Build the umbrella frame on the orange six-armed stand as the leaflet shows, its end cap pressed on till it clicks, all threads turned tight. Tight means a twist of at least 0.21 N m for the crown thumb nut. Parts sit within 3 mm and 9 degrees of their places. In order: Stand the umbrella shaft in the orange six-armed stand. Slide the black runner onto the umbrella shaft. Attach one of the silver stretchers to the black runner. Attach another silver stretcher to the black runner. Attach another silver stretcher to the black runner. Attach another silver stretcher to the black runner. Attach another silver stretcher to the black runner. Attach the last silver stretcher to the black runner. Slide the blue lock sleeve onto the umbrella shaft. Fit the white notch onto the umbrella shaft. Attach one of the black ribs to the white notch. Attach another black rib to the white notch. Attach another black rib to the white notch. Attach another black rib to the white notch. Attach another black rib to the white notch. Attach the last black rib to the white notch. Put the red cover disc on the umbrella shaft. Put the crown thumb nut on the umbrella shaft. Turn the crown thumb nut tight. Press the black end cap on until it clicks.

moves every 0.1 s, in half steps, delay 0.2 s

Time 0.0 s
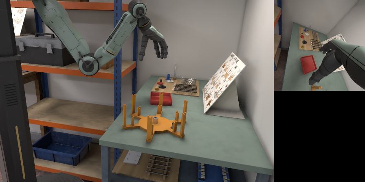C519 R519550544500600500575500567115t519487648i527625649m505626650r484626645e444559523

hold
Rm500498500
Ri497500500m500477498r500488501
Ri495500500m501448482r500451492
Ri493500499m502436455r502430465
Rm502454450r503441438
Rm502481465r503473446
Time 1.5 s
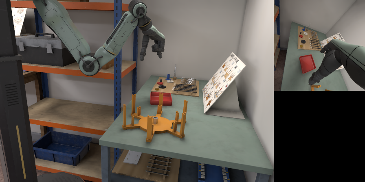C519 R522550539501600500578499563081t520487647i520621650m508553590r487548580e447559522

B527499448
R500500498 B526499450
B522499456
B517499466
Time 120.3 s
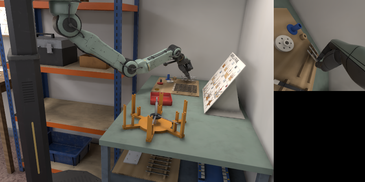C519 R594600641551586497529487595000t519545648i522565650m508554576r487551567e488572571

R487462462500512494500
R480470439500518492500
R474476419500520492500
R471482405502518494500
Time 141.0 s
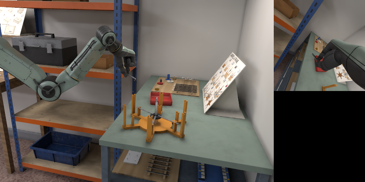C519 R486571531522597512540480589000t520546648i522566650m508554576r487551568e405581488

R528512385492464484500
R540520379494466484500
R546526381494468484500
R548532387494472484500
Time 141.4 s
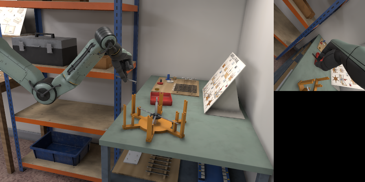C519 R488572511530594512516482597000t520546648i522566650m508554576r487551568e407579478

R549538397496476484500
R545546411498478486500
R538552423498482490500
R530558443496488492500
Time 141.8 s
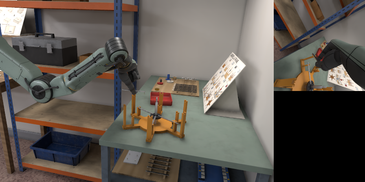C519 R500581484539590518489485598000t520546648i522566650m508554576r487551568e411569461

R521560463496492494500
R511550482498496496500
R504538494
R500522500
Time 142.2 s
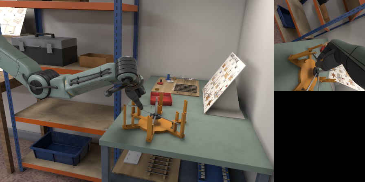C519 R505592473542588522479486597000t520546648i522566650m508554576r487551568e413564457

hold
hold
hold
hold
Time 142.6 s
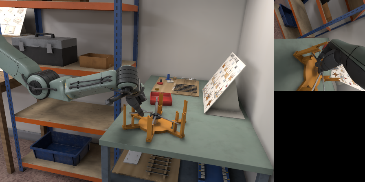C519 R506597472542588522479486597000t520546648i522566650m508554576r487551568e413565456

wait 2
R502504498498502498500
R502508496498504496500
R500506498
R500504500
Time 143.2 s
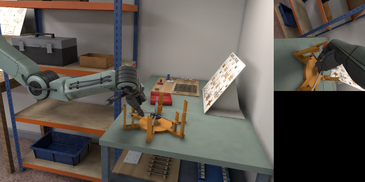C519 R506598471544588520480488597000t520546648i522566650m508554576r487551568e412566457

R500504500
R500504500
R500504500
R500504500
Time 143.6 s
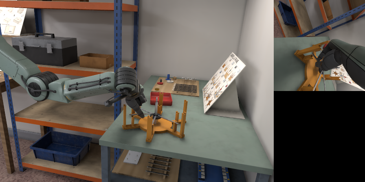C519 R506599471544587520480488597000t520546648i522566650m508554576r487551568e411567457

hold
hold
R500500502
hold
hold
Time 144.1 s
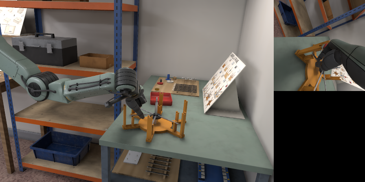C519 R506600471544587520480488597000t520546648i522566650m508554576r487551568e411567457

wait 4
R500504500
R500506500
R500506500
R498506500
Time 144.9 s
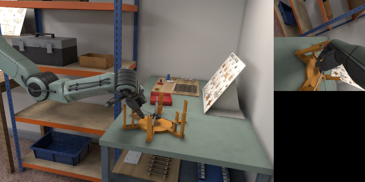C519 R507600472544587520480488597000t520546648i522566650m508554576r487551568e411567457

hold
hold
hold
Rt501506498i501493498
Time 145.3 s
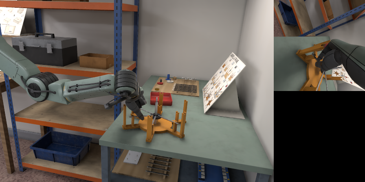C519 R506601471544587520480488597000t520546648i522566650m508554576r487551568e411568457

Rt501500500i500499500
Rt500499500i500501500
hold
R500500500t500499500i500501500
Ri500501500
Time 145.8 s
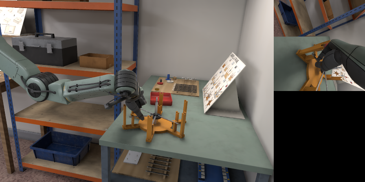C519 R506601471544587520480488597000t520544649i522568651m508554576r487551568e411568457

Rt500496500i499504500
Rt500497500
Rm500500502r500499503
Rm500497505r500499506
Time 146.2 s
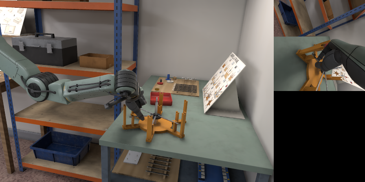C519 R506601471544587520480488597000t520543649i522569651m508554576r487551568e411568457

Rm500499508r500499506
Rm500500505r500499507
Rm500500503r500499506
Rm500500503r500499505
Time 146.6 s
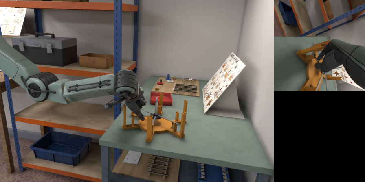C519 R506601471544587520480488597002t520541649i521572651m508552582r487550574e411567457

hold
R500486500t500502499i501496499m500501505r500499501
R500464500t500506499i501492498m500500503r500500499
R500444506498502500500t500501500i500497500m500500503r500499500
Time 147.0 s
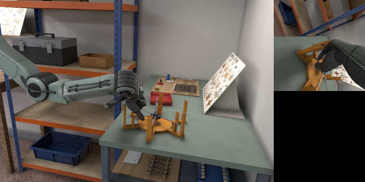C519 R506601471544587520480488597002t520541649i521572651m508552585r487549579e411568457

R499432518498504502500t501505499i501495499m499500500r500500499
R499430540500510506500t500498501i500503501m500500501r500500501
R496436562500518510500
R491448584500524512500m500500501
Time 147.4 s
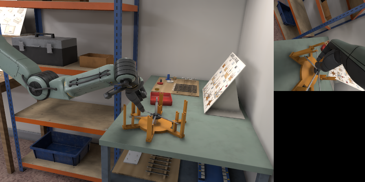C519 R506588474544588518483489598000t520545648i522566650m508552589r487548579e413566459

R487460600502528516500
R483472608505530518500
R479478611509532520500
R474484613511532520500
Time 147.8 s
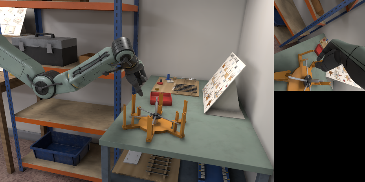C519 R504578493537592510504487599000t520543649i522569651m508552590r487549580e413570471

R470488613513532520500
R466490613515532520500
R462490613515532520500
R463490605515532518500
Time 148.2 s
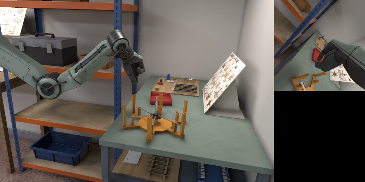C519 R498574519524596511531481593000t520543649i522570651m508552590r487549580e410576484

R467490595516530514500
R470494579514526512500
R476494567510522508500
R480496553506518506500
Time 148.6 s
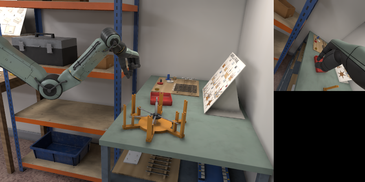C519 R490572542515597518555477580000t520543649i522570651m508552590r487549580e404581496

R487500540506512506500
R491502522504508504500
R496502508
hold
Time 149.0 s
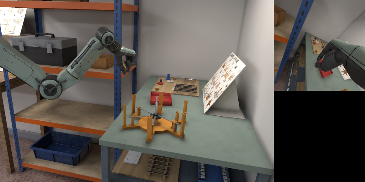C519 R486572552513597520565476572000t520543649i522570651m508552590r487549580e402582500

hold
B502500496
B509500485
B517500474
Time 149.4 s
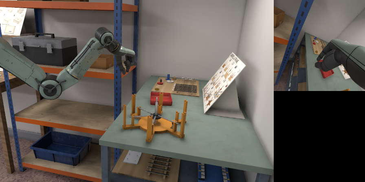C519 R486572553512597521566476571000t520543649i522570651m508552590r487549580e402583501

R506504498 B518500472
B512500481
R498498500 B506500493
B508500500
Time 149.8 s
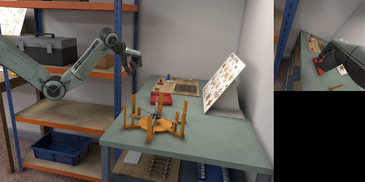C519 R496572545514597520570476567000t520543649i522570651m508552590r487549580e408583498

R496496502 B515500502
B524500501
B532500501
B539500501
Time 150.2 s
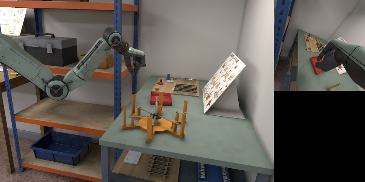C519 R501571545514597520571476566000t520543649i522570651m508552590r487549580e415583501

B545500502
B550500502
B555500502
B558500502
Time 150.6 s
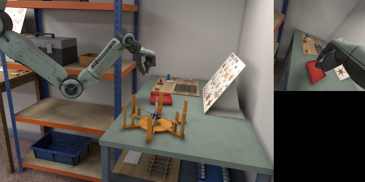C519 R517572555514597520571476566000t520543649i522570651m508552590r487549580e432583511

B560500503
B561500503
B560500503
B559500502
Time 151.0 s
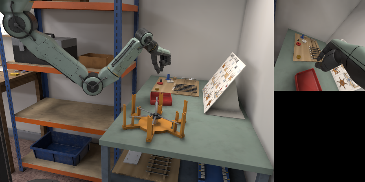C519 R540572569514597520570476567000t520543649i522570651m508552590r487549580e455582524

B556500502
B553500502
B548500502
B542500502
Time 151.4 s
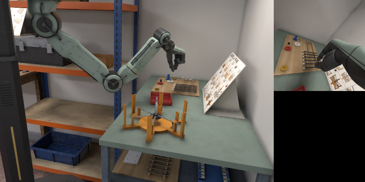C519 R560572581513597520570476567000t520543649i522570651m508552590r487549580e472582534

B536500502
B529500501
B521500501
B512500501
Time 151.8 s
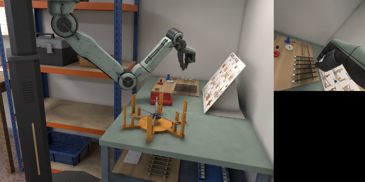C519 R578572592513597520570477568000t520543649i522570651m508552590r487549580e492582545

hold
hold
hold
hold
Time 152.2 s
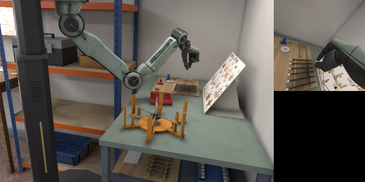C519 R581572595513597520569477568000t520543649i522570651m508552590r487549580e494582547

hold
hold
hold
R507504522496496496500
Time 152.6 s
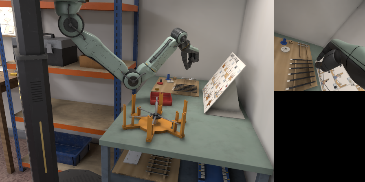C519 R581572595513597520569476568000t520543649i522570651m508552590r487549580e494583547

R516514551490492492500
R522528579484488488500
R525540597481484483500
R525548609479482479500
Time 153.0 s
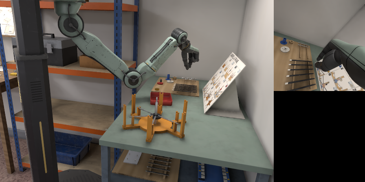C519 R583574600515597517567477571000t520543649i522570651m508552590r487549580e494581550

R524550615479478477500
R524548619481476475500
R522546619481478471500
R519542611483480471500
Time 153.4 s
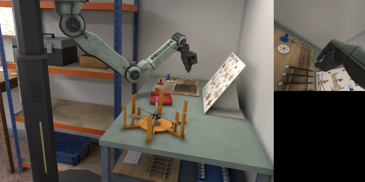C519 R589584622526596504553482583000t520543649i522570651m508552590r487549580e494577563

R515538601487480474500
R514538580491484480500
R510538558494488484500
R505536534498494488500
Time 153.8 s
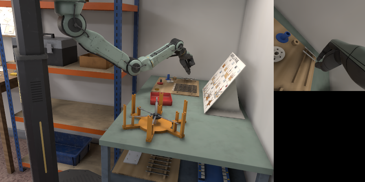C519 R596594648545589496534487593000t520543649i522570651m508552590r487549580e493569578

R504530514500498494500
R500518506500498498500
R500506502
hold
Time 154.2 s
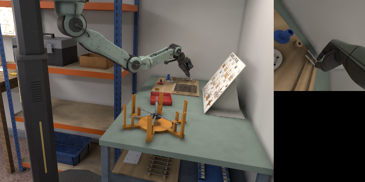C519 R597602655550586496529487595000t520543649i522570651m508552590r487549580e493568580

hold
hold
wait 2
R502514498
R502528498
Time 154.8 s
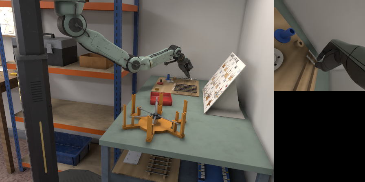C519 R597602655551586496529487595000t520543649i522570651m508552590r487549580e493568580

R502530498
R502524500
R500514500
hold
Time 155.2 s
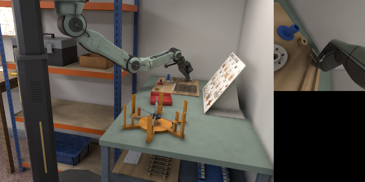C519 R598608655551586496529487595000t520543649i522570651m508552590r487549580e492569580

hold
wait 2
Rt500505500i500496500
Rt499506500i500494500
Rt500506500i501494500
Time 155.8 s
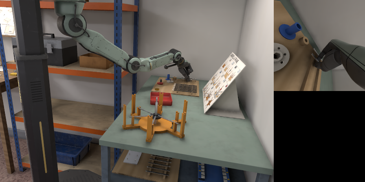C519 R598608655551586496529487595000t520544649i522569651m508552590r487549580e492569579

Rt501504498i501495498
Rt502509496i502491496m500500497r500500497
Rt502513495i502487495m500499496r500500496
Rt501514495i502487495
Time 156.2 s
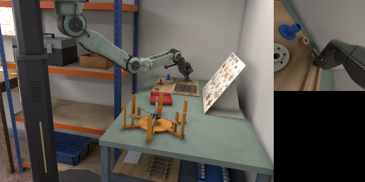C519 R598608655551586496529487595000t520545649i522567651m508552589r487549579e492569580

Rm500500496r500500497
Rt502513496m500500496r500500497
Rm500500496r500500497
R500496500m500500496r500501497
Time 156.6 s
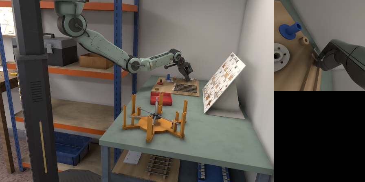C519 R598608655551586496529487595000t519546648i522566650m508552584r487549574e492569579

R500490500m500500496r500501497
R500484500
R500478500m500501497r500501497
R500474500
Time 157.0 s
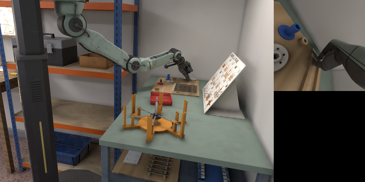C519 R598606655551586497529487595000t519546649i522566650m508552579r487550571e492569580

R500472500
R500476498m500501498r500501498
R500484498
R500490500
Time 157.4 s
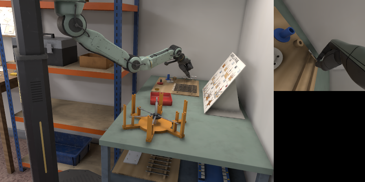C519 R598601655551586497529487595000t519546649i522566650m508553577r487551568e493568580

hold
hold
hold
hold
hold
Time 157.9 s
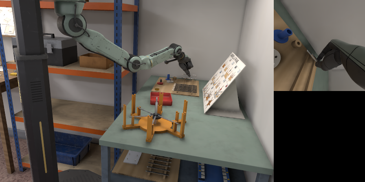C519 R598600655551586496529487595000t519546649i522566650m508554575r487551567e493567580

hold
R496486486500504500500
R491472468500508502500
R484470441500514504500
R478474419502522506500
R473482405502528506500t504513496
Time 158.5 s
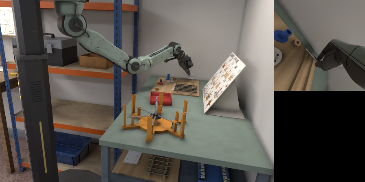C519 R595595647549587494535487593000t519546649i522566650m508554575r487551567e491572577

R469486397502532506500
R465490391504536504500
R462488383504540502500
R456488381504542500500
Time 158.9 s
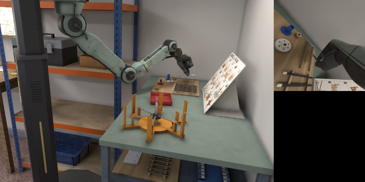C519 R588592625544589486556485582000t520546649i522566650m508554575r487551567e484585568

R454486381504544498500
R454486383504544496500
R454484383502544496500
R452480382500544496500
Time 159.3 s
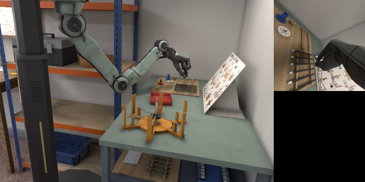C519 R577588598540589477578480559000t521546649i522566650m508554575r487551567e473596559

R452478384500542496500
R450478384498542496500
R450476384496540496500
R449474386496538498500
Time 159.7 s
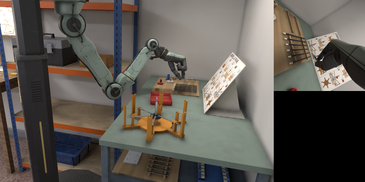C519 R566584572535588467591475532000t521546649i522566650m508554575r487551567e466602553

R447472386496538498500
R447472386496536500500
R447472386496534502500
R447476386496532504500
